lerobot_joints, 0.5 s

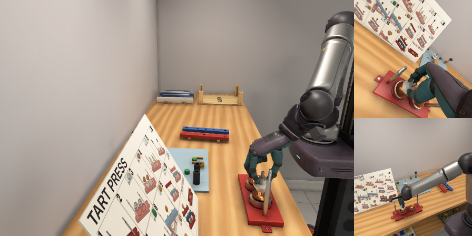R joints -72 21 -11 101 -40 47 88, 365 394 96, 0 0 -100, 100 -1 0, 16, tips 14 29 124, 23 60 126, 5 61 126, -10 43 56, -22 42 51. Torso joints 565. Base. Camera 540 1052 488, 8 -94 -32, -100 -9 0
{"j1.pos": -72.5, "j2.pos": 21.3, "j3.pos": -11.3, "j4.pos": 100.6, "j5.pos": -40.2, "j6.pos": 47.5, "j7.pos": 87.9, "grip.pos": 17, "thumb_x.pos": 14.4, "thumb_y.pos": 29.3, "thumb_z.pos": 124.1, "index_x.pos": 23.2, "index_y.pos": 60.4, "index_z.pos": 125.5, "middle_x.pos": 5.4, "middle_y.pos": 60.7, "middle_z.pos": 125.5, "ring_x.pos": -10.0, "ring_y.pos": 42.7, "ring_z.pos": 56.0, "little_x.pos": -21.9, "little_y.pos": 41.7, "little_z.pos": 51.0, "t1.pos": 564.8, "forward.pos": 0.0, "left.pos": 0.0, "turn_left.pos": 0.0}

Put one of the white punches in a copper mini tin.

{"j1.pos": -72.8, "j2.pos": 22.3, "j3.pos": -11.4, "j4.pos": 101.0, "j5.pos": -40.7, "j6.pos": 46.5, "j7.pos": 89.1, "grip.pos": 1, "thumb_x.pos": 15.3, "thumb_y.pos": 46.3, "thumb_z.pos": 119.1, "index_x.pos": 22.4, "index_y.pos": 53.4, "index_z.pos": 122.6, "middle_x.pos": 5.4, "middle_y.pos": 52.1, "middle_z.pos": 122.0, "ring_x.pos": -10.5, "ring_y.pos": 42.2, "ring_z.pos": 56.6, "little_x.pos": -21.3, "little_y.pos": 41.3, "little_z.pos": 51.2, "t1.pos": 564.8, "forward.pos": 0.0, "left.pos": 0.2, "turn_left.pos": 0.0}
